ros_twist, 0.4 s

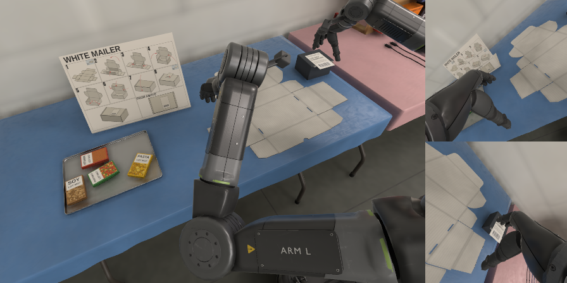R 646 -182 960, -9 -21 -97, 100 -3 -9, 96, tips 15 -12 123, 21 106 124, 4 106 125, -13 107 122, -28 104 102. L 484 315 1020, 0 0 -100, -100 0 0, 96, tips 15 12 123, 21 -106 124, 4 -106 125, -13 -107 122, -28 -104 102. Base. Camera 68 515 1454, 59 -22 -77, -41 -91 -6

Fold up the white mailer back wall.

right_twist: {linear: {x: 0.010, y: -0.001, z: -0.091}, angular: {x: -0.16, y: 0.01, z: -0.07}}
right_gripper: {position: 0.093}
right_thumb: {thumb_x: 0.000, thumb_y: 0.012, thumb_z: 0.002}
right_index: {index_x: 0.000, index_y: -0.012, index_z: 0.002}
right_middle: {middle_x: 0.000, middle_y: -0.012, middle_z: 0.000}
right_ring: {ring_x: 0.000, ring_y: -0.012, ring_z: 0.000}
right_little: {little_x: 0.000, little_y: -0.007, little_z: 0.005}
left_twist: {linear: {x: 0.061, y: -0.032, z: -0.075}, angular: {x: 0.04, y: 0.05, z: -0.04}}
left_gripper: {position: 0.094}
left_thumb: {thumb_x: 0.000, thumb_y: -0.010, thumb_z: 0.003}
left_index: {index_x: 0.000, index_y: 0.013, index_z: 0.003}
left_middle: {middle_x: 0.000, middle_y: 0.013, middle_z: 0.000}
left_ring: {ring_x: 0.000, ring_y: 0.012, ring_z: 0.000}
left_little: {little_x: 0.000, little_y: 0.007, little_z: 0.005}
cmd_vel: {linear: {x: 0.000, y: 0.000}, angular: {z: 0.000}}
